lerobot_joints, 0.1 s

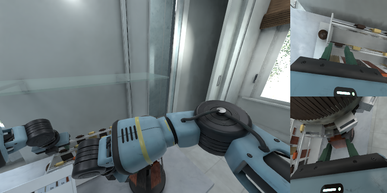R joints 132 -7 -105 91 79 -101 139, 486 27 205, 44 -41 -80, -69 -72 -1, 45. L joints 126 58 -104 99 65 -70 -109, 612 388 179, 45 20 -87, 41 -91 0, 39. Torso joints 392. Base. Camera 212 -7 596, 94 -7 -34, -7 -100 0
{"right_j1.pos": 131.8, "right_j2.pos": -6.6, "right_j3.pos": -105.3, "right_j4.pos": 91.3, "right_j5.pos": 79.5, "right_j6.pos": -101.0, "right_j7.pos": 139.3, "right_grip.pos": 41, "left_j1.pos": 125.6, "left_j2.pos": 58.1, "left_j3.pos": -104.1, "left_j4.pos": 98.9, "left_j5.pos": 64.6, "left_j6.pos": -70.4, "left_j7.pos": -109.0, "left_grip.pos": 35, "t1.pos": 392.0, "forward.pos": 0.0, "left.pos": 0.0, "turn_left.pos": 0.0}

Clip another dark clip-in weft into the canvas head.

{"right_j1.pos": 131.8, "right_j2.pos": -6.0, "right_j3.pos": -105.4, "right_j4.pos": 91.2, "right_j5.pos": 79.2, "right_j6.pos": -100.7, "right_j7.pos": 138.7, "right_grip.pos": 31, "left_j1.pos": 125.0, "left_j2.pos": 57.8, "left_j3.pos": -104.2, "left_j4.pos": 97.9, "left_j5.pos": 64.3, "left_j6.pos": -69.6, "left_j7.pos": -109.2, "left_grip.pos": 35, "t1.pos": 392.0, "forward.pos": 0.0, "left.pos": 0.1, "turn_left.pos": 0.0}
